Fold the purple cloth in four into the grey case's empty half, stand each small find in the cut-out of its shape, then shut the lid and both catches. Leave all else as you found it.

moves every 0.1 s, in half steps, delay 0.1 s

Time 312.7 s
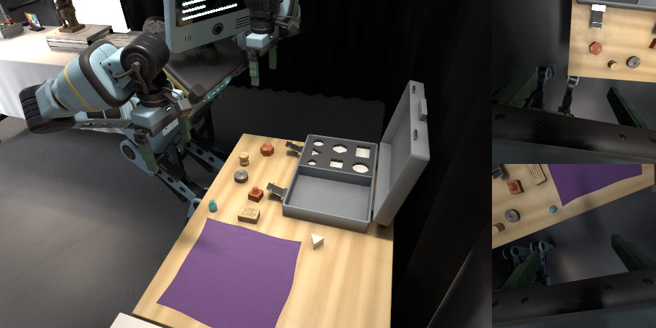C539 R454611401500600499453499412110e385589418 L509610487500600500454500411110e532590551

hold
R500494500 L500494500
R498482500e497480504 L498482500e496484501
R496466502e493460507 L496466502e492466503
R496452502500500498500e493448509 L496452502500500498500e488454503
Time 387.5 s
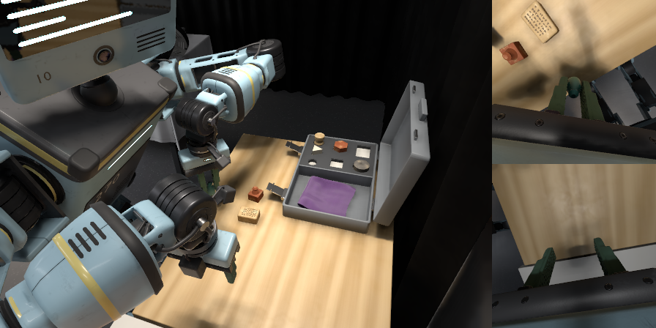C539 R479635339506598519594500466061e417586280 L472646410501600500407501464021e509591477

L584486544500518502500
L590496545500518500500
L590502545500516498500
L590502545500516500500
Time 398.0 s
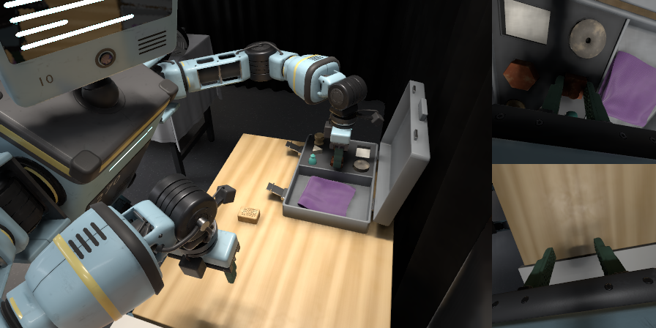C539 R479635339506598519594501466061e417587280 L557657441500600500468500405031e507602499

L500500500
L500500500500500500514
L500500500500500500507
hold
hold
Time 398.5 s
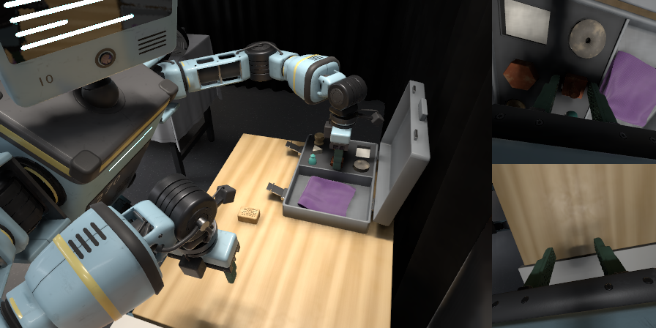C539 R479635339506598519594501466061e417587280 L557657441500600500468500405038e507602499

L500496500
L500474500
L496450499e498474500
L478440485e498466498
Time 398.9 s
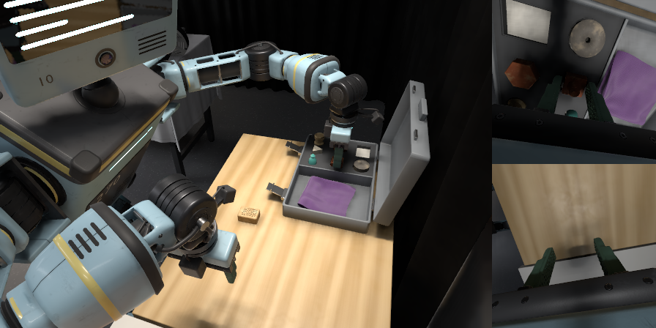C539 R479635339506598519594501466061e417587280 L557654441500600500468500405038e507600499

L456444471500500500505
L434468458
L421492452502498502505
L417504446
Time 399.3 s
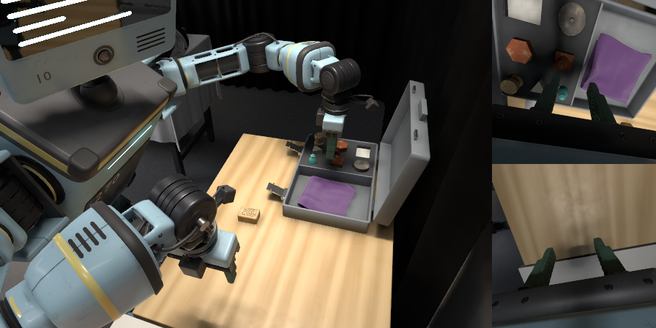C539 R479635339506598519594501466061e417587280 L546644434501600500468500405047e506596499

L417504446500500500503e503494490
L417504446
L417504446500500502504
L417504446500500502500
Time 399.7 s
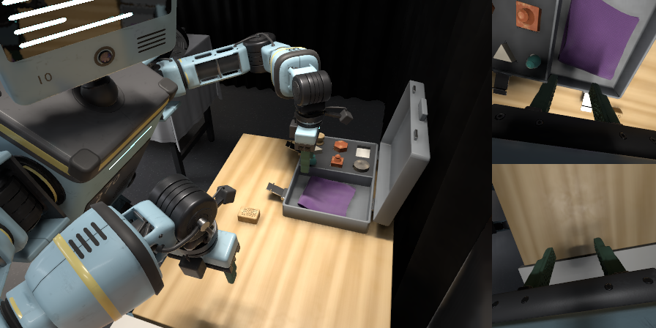C539 R479635339506598519594501466061e417587280 L528645422501600500469500405054e507595495

L417504446500500500503
L417506446e507492461
L417510446
L421518448500500502500
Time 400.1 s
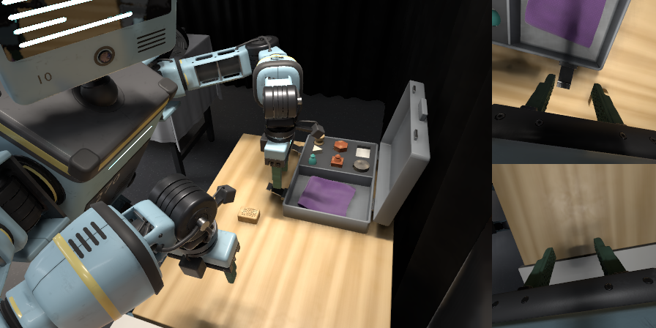C539 R479635339506598519594500466061e417586280 L510646411501600500469500405057e509594486

L423528449
L438528459
L456524471
L476514485
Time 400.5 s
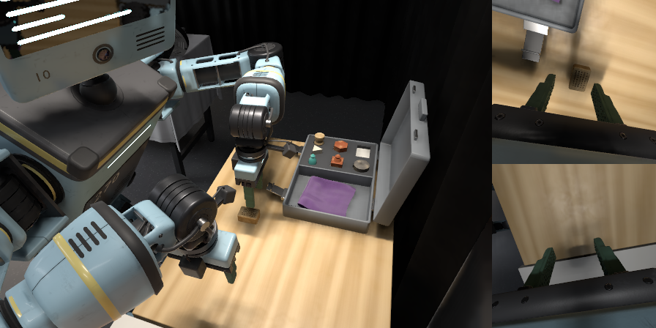C539 R479635339506598519594501466061e417586280 L495652401500600500469500405057e510597476

hold
hold
hold
hold
L500524500
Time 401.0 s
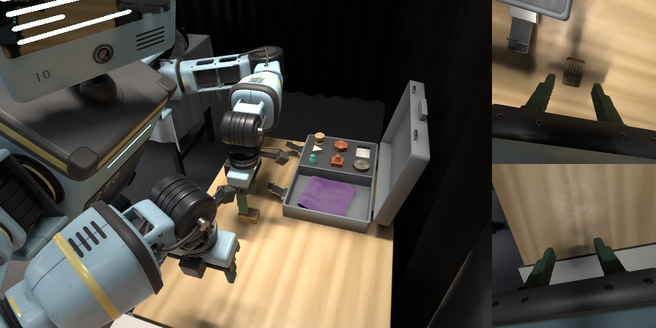C539 R479635339506598519594500466061e417586280 L493653400500600500469500405057e510597475

L500548502500498500500e502520502
L500556502e502524500
L502546500e502522502
L500528500
